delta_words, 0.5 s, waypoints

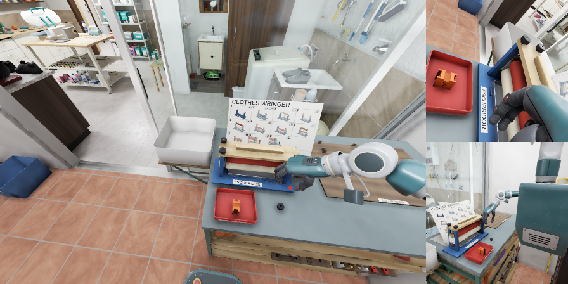R 252 456 245, -1 100 0, -84 -1 55, 36, tips 15 21 124, 24 72 125, 7 73 125, -10 40 66, -21 39 60. Base. Camera 624, 0 72 70, 100 0 0

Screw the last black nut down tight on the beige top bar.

R right 20 down 120 near 16 cw 15t500500500i500501500m500500500l500500500 B500500500
